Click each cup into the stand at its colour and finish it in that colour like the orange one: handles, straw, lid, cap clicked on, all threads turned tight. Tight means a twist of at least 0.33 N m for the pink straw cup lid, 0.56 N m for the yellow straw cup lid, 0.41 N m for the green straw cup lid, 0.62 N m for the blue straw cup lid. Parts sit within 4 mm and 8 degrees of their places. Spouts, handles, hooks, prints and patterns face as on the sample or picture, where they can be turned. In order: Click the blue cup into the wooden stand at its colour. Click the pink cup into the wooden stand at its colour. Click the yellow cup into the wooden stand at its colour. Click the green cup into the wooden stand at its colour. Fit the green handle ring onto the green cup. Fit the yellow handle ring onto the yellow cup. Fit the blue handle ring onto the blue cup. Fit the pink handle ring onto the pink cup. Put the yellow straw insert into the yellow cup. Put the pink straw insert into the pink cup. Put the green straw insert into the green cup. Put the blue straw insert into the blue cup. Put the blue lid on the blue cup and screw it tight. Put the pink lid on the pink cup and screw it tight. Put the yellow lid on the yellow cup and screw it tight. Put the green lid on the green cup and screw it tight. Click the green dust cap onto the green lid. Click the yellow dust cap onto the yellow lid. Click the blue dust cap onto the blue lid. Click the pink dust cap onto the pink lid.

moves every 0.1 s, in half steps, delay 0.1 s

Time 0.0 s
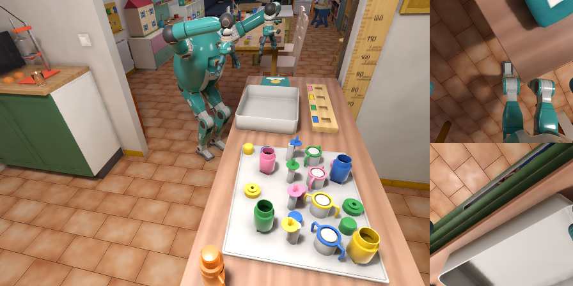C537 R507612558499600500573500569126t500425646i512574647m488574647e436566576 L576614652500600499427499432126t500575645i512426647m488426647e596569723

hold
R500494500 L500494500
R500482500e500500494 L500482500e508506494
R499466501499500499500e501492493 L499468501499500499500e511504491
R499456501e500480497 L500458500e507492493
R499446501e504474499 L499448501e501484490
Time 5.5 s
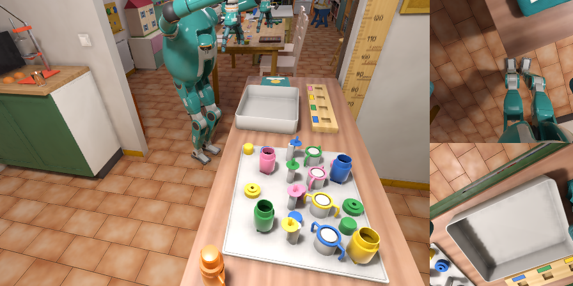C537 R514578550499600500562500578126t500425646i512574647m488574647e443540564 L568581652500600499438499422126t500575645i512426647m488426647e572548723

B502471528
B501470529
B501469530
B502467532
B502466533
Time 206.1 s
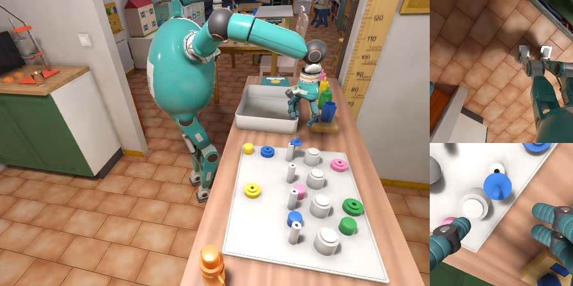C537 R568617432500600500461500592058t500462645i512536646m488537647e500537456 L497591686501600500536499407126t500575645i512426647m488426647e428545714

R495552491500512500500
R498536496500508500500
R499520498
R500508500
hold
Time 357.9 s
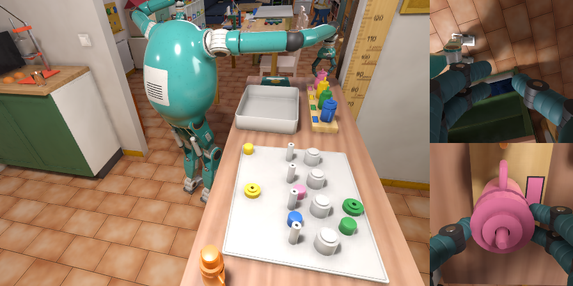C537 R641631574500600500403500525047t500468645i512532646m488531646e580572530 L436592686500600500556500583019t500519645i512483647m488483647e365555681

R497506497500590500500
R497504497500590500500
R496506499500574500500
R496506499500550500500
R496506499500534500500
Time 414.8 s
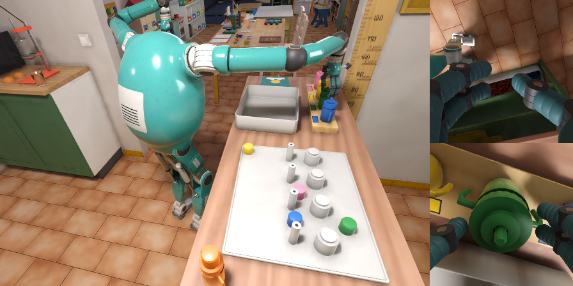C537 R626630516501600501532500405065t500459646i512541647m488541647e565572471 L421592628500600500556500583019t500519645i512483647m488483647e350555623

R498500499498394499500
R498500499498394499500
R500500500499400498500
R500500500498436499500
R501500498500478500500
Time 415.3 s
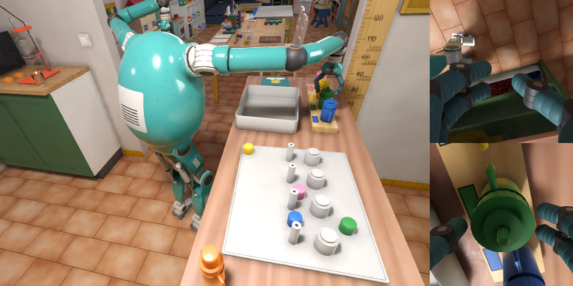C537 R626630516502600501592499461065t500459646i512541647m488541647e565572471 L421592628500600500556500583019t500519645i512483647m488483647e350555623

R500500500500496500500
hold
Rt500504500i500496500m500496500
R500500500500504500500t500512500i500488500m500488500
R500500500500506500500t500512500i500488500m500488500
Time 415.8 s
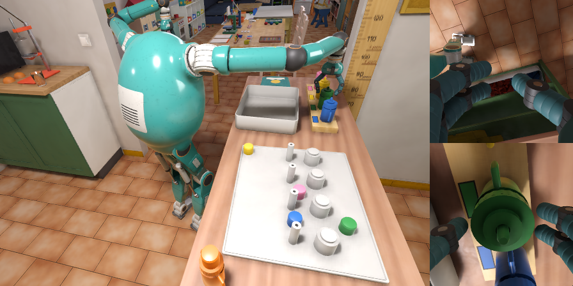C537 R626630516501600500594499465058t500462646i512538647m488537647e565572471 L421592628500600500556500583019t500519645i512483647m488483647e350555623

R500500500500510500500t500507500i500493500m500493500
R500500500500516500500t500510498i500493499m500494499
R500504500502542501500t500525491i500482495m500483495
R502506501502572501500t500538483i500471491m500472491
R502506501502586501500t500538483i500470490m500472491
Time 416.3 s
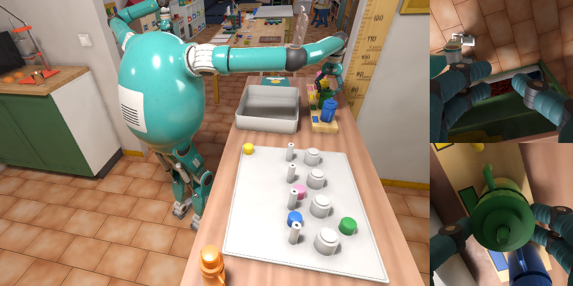C537 R626631516501600501577499436047t500468645i512533646m488531646e565572471 L421591628500600500556500583019t500519645i512483647m488483647e350555623

R502506501502588501500t500540482i500468489m500470490
R502506499502588501500t500539483i500468490
R504506499501588502500
R505506497501588502500
R503506497502588501500
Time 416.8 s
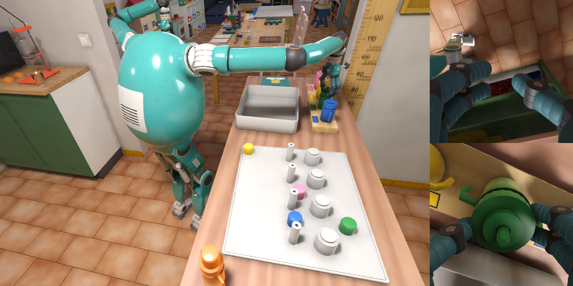C537 R626631517501600500505500400047t500468645i512532646m488531646e565573472 L421592628500600500556500583019t500519645i512483647m488483647e350555623

R503506497502588501500
R504506495504588501500
R504508495504588501500
R504508495502588501500
R504506495502588501500
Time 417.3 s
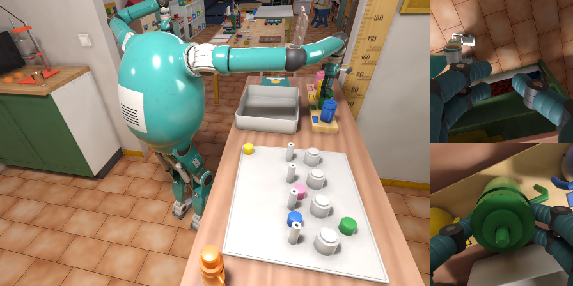C537 R626631517501600500430501428047t500468645i512532646m488531646e565573473 L421592628500600500556500583019t500519645i512483647m488483647e350555623

R502506492502588499500
R502506492502588499500
R500506492502588501500
R500506492502588501500
R500508492502588499500
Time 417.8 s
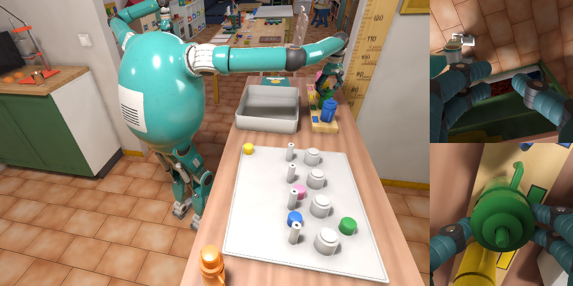C537 R627631517501600501400501494047t500468645i512532646m488531646e565573473 L422592628500600500556500583019t500519645i512483647m488483647e350555623

R498506493501588498500
R498506493500588500500
R498508493500588500500
R496506493500588500500
R496506493500574500500
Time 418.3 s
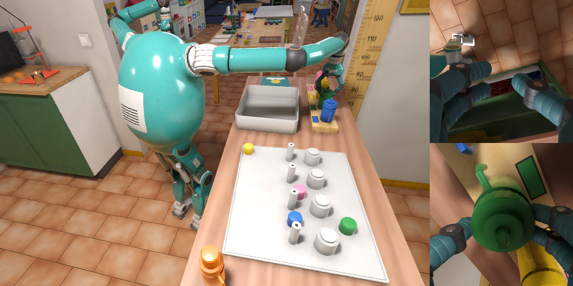C537 R627631516501600501428500569047t500468645i512532646m488531646e565573472 L422592628500600500556500583019t500519645i512483647m488483647e350555623

R495506494500550500500
R495506494500534500500
R495506494499528502500
R495508496498526501500
R495508496498528501500
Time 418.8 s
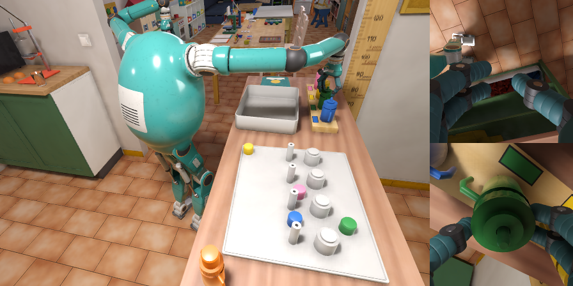C537 R627631516502600501462499593047t500468645i512532646m488531646e565573471 L422592628500600500556500583019t500519645i512483647m488483647e350555623

R495508496499528502500
R495508496499526502500
R495508496500526500500
R495506496500528500500
R495506496499530502500
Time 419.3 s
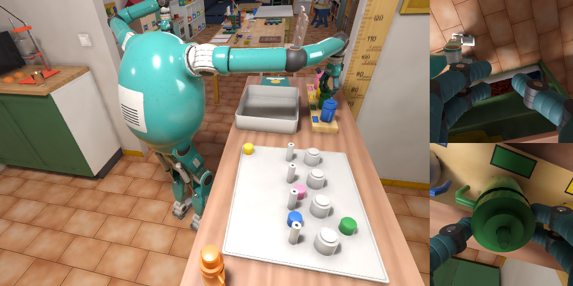C537 R627631516502600501489499599047t500468645i512532646m488532646e565573471 L422592628500600500556500583019t500519645i512483647m488483647e350555623

R496508499499528502500
R496508499499524502500
R500500500500494500500
hold
hold
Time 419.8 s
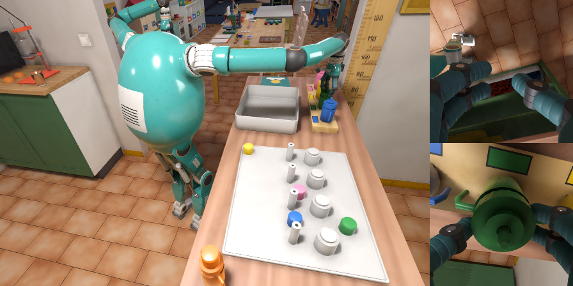C537 R627631516502600501495499600047t500468645i512533646m488532646e565573471 L422592628500600500556500583019t500519645i512483647m488483647e350555623

R498500499
hold
Rt500525492i500480495m500481495
R498500499500504500500t500504500i500496500m500497500
R498500499500506500500t500499500i500501500m500501500
Rt500498500i500502500m500502500
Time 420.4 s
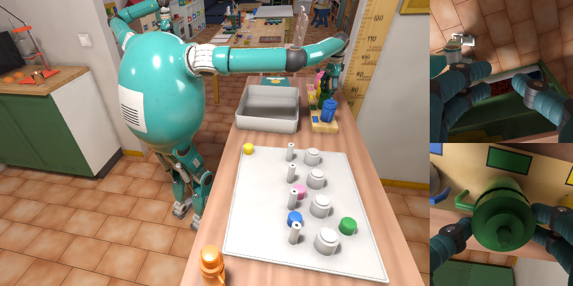C537 R627631516502600502498498600049t500467645i512534647m488533647e565573471 L422591628500600500556500583019t500519645i512483647m488483647e350555623

Rt500497500i500503500m500503500
Rt500494500i500506500m500505500
Rt500491500i500508500m500508500
Rt500493500i500505500m500506500
Rt500496500
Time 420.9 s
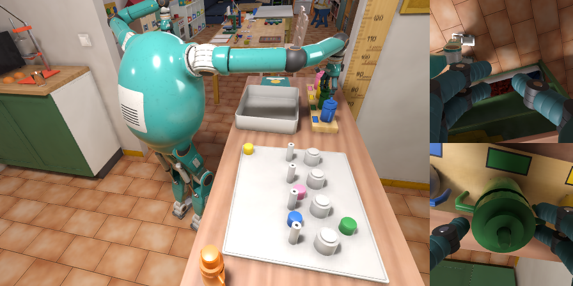C537 R627631516502600501499499600064t500459645i512541647m488540647e565573471 L421591628500600500556500583019t500519645i512483647m488483647e350555623

R502496501t500501500i500499500m500499500
R500484500m500499500
R500464500
R500440500i500499500
R500432500
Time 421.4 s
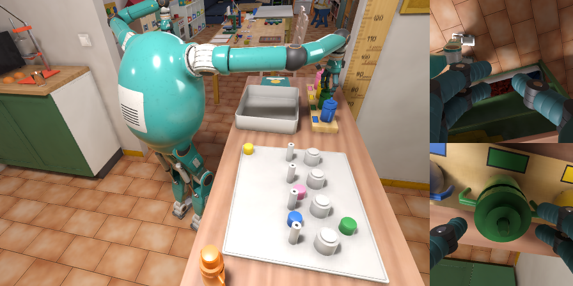C537 R627626516502600502499498600065t500459645i512541647m488541647e565572471 L422591628500600500556500583019t500519645i512483647m488483647e350555623

R500446500
R500468500
R500486500
R500496500
hold
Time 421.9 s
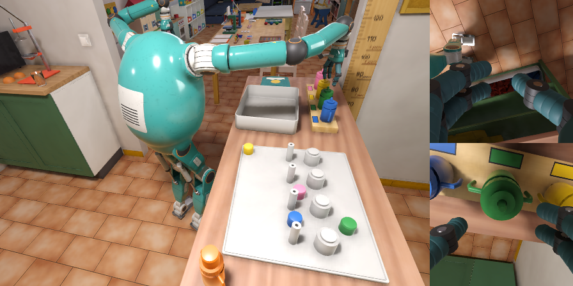C537 R627615516502600501499499600065t500459645i512540647m488541647e565567472 L422592628500600500556500583019t500519645i512483647m488483647e350555623

hold
B499499498
B495496489
B489491475
B483486460
B477482448
B472479439
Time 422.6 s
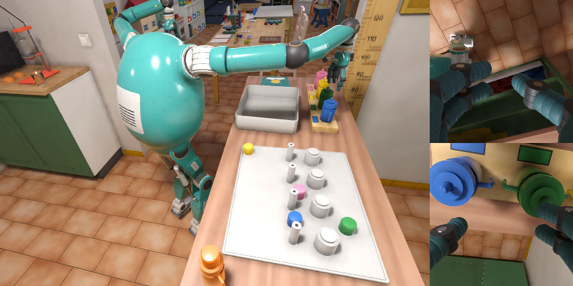C537 R626615492502600501508499600065t500459645i512541647m488541647e560567449 L432592622500600499563500577019t500519645i512483647m488483647e363555623

B469477432
B467476429
B467476428
B469477431
B472479437
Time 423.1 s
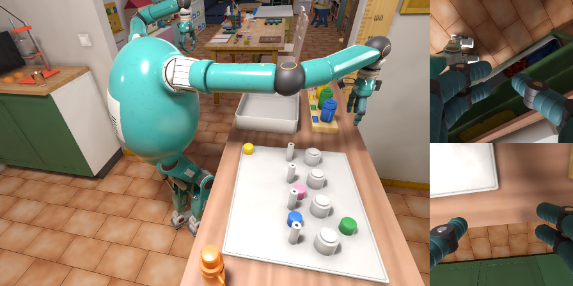C537 R612615420502600501533498594065t500459645i512540647m488541647e536567396 L458591596500600500581500558019t500519645i512483647m488483647e393555616

B476482446
B481486457
B487490470
B494495485
hold
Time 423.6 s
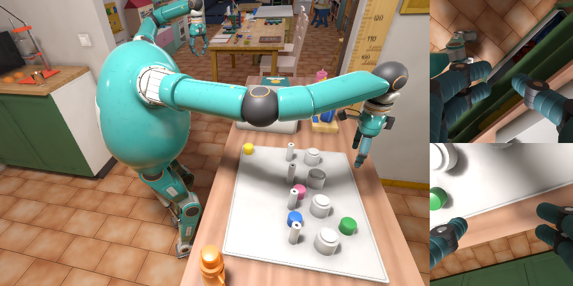C537 R594615379502600501548498588065t500459645i512540647m488541647e519567372 L471591578500600500590500544019t500519645i512483647m488483647e407555609

hold
hold
hold
hold
hold
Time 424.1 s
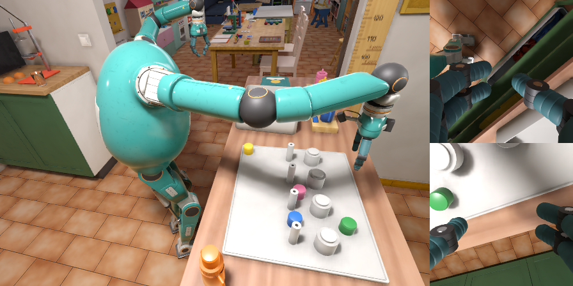C537 R593615378502600500549499587065t500459645i512540647m488541647e518567371 L471591578500600500590500544019t500519645i512483647m488483647e407555609

hold
hold
hold
R495510487500486500500
R492520473500466500500
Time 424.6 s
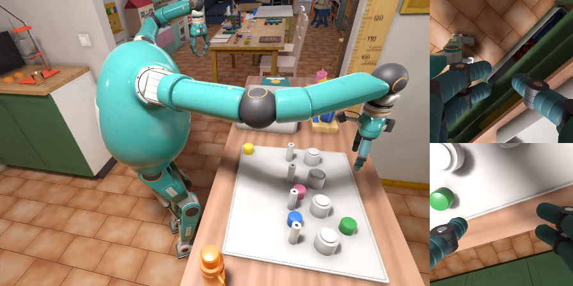C537 R593615378502600500549499587065t500459645i512540647m488541647e518567371 L471592578500600500590500544019t500519645i512483647m488483647e407555609

R489530462500444500500
R485534454498426500500
R485536452498416500500
R485534454498414500500
R486532458500414500500
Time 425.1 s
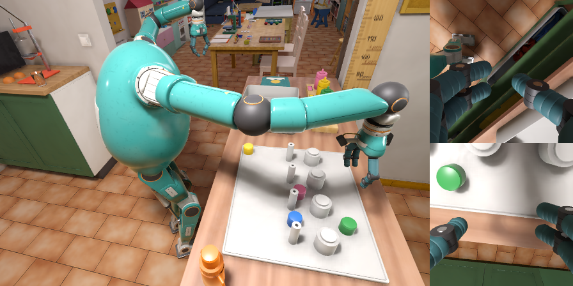C537 R590623368501600501495499600065t500459645i512540647m488541647e514569366 L471592578500600500590500544019t500519645i512483647m488483647e407555609

R487534460498412500500
R487534462498412500500
R487536462498414500500
R488538460498414500500
R487544460498416500500
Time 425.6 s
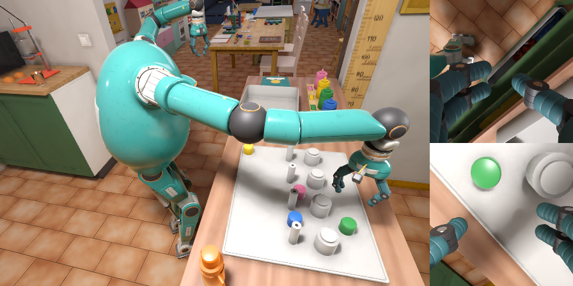C537 R586633357500600501424499565065t500459645i512540647m488541647e512572363 L471592578500600500590500544019t500519645i512483647m488483647e407555609

R488548466498424499500
R492546473500436498500
R496536482500460500500
R498526492
R500512498
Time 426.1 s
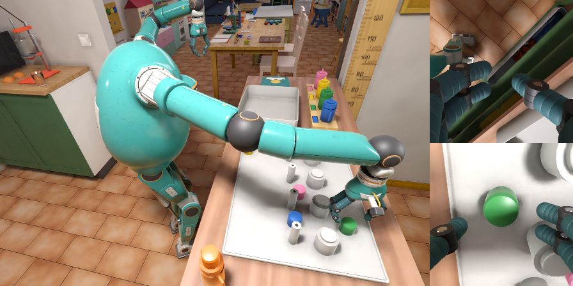C537 R583644349500600501400500509065t500459645i512540647m488541647e510577362 L471592578500600500590500544019t500519645i512483647m488483647e407555609

R500502500500500500500
R500500500
hold
R500502500t500504500i500496500m500496500
R500512502t500508499i500494499m500494499
R502524501t500503500i500497500m500497500
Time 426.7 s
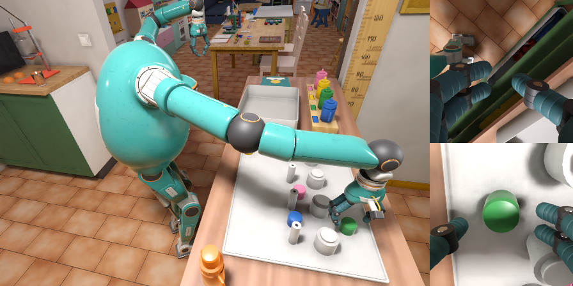C537 R583647349500600500400500508059t500462645i512538646m488538646e511578362 L471592578500600500590500544019t500519645i512483647m488483647e407555609

R504530501498500500500t500509499i500493499m500493499
R502528500t500498501i500500501m500500501
R500520500m500501500
R500514500
Rt500498500
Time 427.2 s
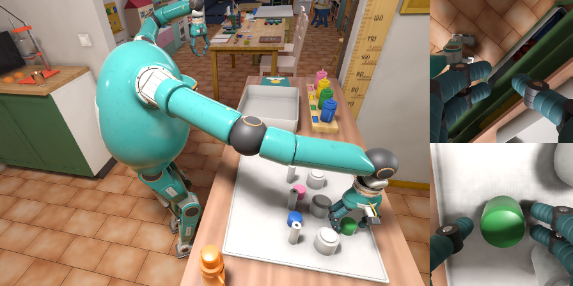C537 R584653349500600500400500507055t500464646i512536647m488536647e512581364 L471592578500600500590500544019t500519645i512483647m488483647e407555609

hold
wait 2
R500500500t500504500i500495500m500496501
R500502500t500512500i500488500m500488501
Rt500512500i500487500m500488500
Rt500512500i500488500m500487500
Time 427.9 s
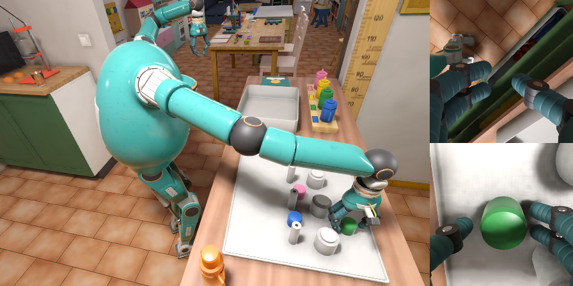C537 R584654349500600500400500508050t500466646i512532647m488533647e512582364 L471592578500600500590500544019t500519645i512483647m488483647e407555609

Rt500505499i500495499m500495499
Rt500518493i500485495m500487496
R500498500t500531485i500476490m500477491
R500486500t500527488i500479492m500480493
R500468500t500526489i500479492
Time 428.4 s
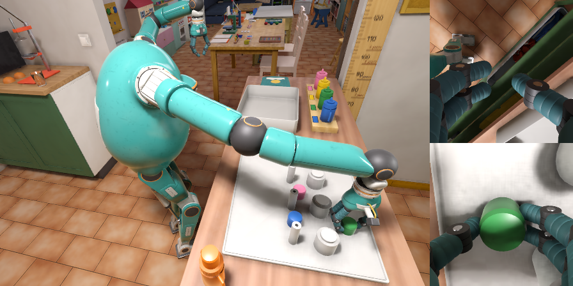C537 R584653349500600500400500508032t500475645i512524647m488524646e512581364 L471592578500600500590500544019t500519645i512483647m488483647e407555609

R500442498i500478492m500479493
R498418500t500526489i500477491
R500398500
R500390500
R498392500i500477492
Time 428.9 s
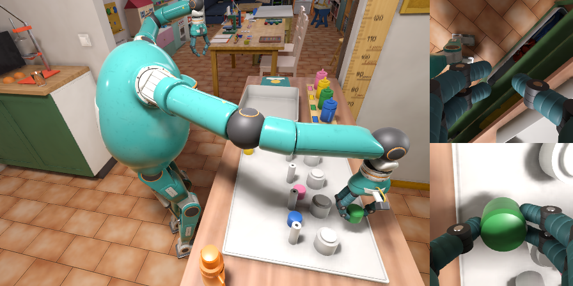C537 R584636348500600499400500508032t500476645i512524647m488524646e510573362 L471591578500600500590500544019t500519645i512483647m488483647e407555609

R498402500
R500428500
R500456500
R500480500
hold
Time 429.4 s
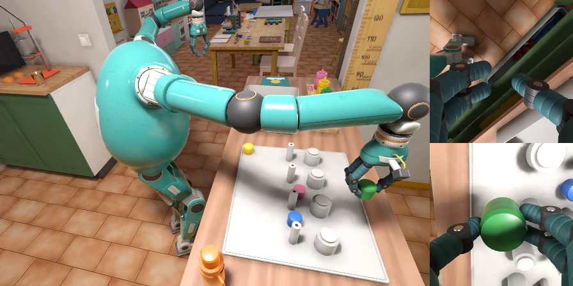C537 R584613349500600500400500508032t500476645i512524647m488524646e511564363 L471592578500600500590500544019t500519645i512483647m488483647e407555609

hold
hold
R500500500 B502502503
B507507513
B514514527
B522521541
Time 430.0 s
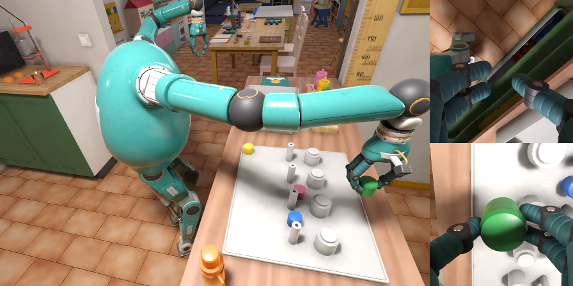C537 R588612354500600500400500505032t500476645i512524647m488524646e517563370 L469591581500600500589500546019t500519645i512483647m488483647e403555612

B528527552
B531532560
B533535565
B534535566
B533534563
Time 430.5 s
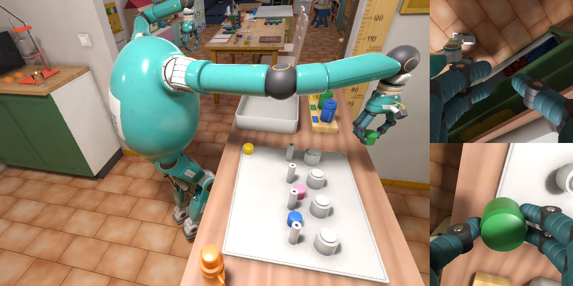C537 R614613407500600500401500486032t500476645i512524647m488524646e540563406 L455591607500600500578500562019t500519645i512483647m488483647e386555624

B530531558
B525526550
R499498496502500498500 B520520539
B513513526
B506506512
